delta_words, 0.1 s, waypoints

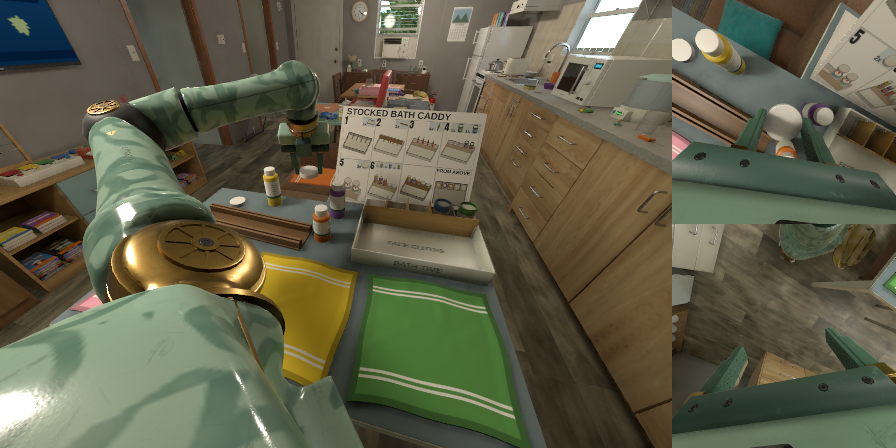R 398 195 -199, 0 100 0, -47 0 88, 110. L -71 268 581, 0 94 33, 100 -1 2, 49. Base. Head 62 38. Camera 433, 0 61 79, 100 0 0

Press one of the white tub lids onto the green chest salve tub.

R down 1 L right 85 up 9 near 32 tipaway 1 cw 18 close 11 B500500500 E496500
